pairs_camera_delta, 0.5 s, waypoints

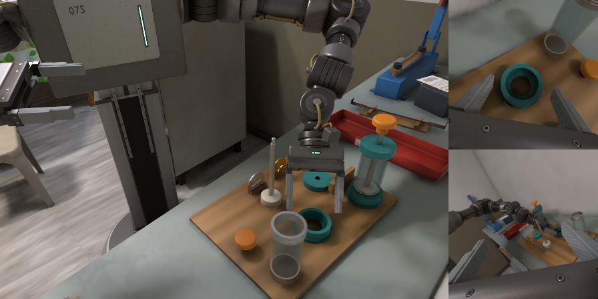R -256 -100 536, 99 -7 13, 14 73 -67, 110. L 184 116 659, -7 98 -17, -99 -4 14, 86. Camera 544, -5 -81 -58

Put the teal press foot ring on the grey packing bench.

R: position x=+0 y=+0 z=+0 | L: position x=+0 y=+25 z=-5
